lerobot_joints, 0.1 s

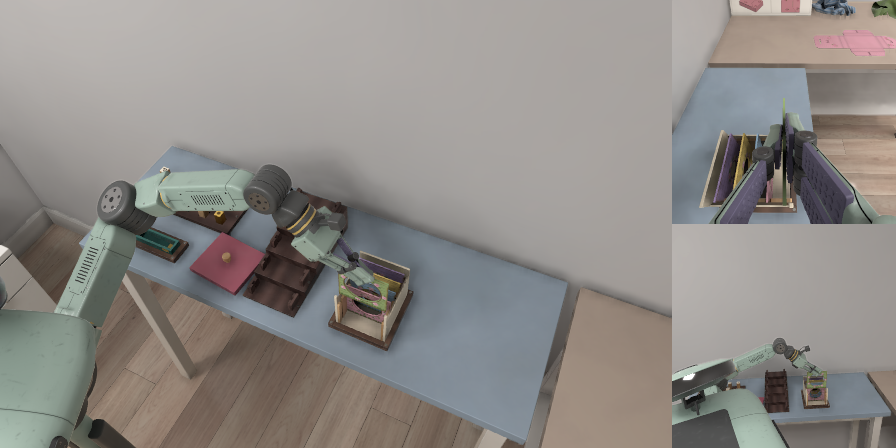R joints 10 110 68 89 64 61 6, 411 -592 1117, -29 -71 -64, -92 39 0, 3. Torso joints 582. Base. Camera -169 -607 1996, 62 7 -78, 6 -100 -4
{"j1.pos": 10.1, "j2.pos": 109.8, "j3.pos": 68.1, "j4.pos": 89.2, "j5.pos": 64.2, "j6.pos": 61.0, "j7.pos": 6.1, "grip.pos": 2, "t1.pos": 582.3, "forward.pos": 0.0, "left.pos": 0.0, "turn_left.pos": 0.0}

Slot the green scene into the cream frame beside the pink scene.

{"j1.pos": 9.4, "j2.pos": 108.3, "j3.pos": 69.4, "j4.pos": 91.5, "j5.pos": 65.5, "j6.pos": 59.0, "j7.pos": 5.7, "grip.pos": 0, "t1.pos": 582.3, "forward.pos": 0.2, "left.pos": 0.0, "turn_left.pos": 0.0}
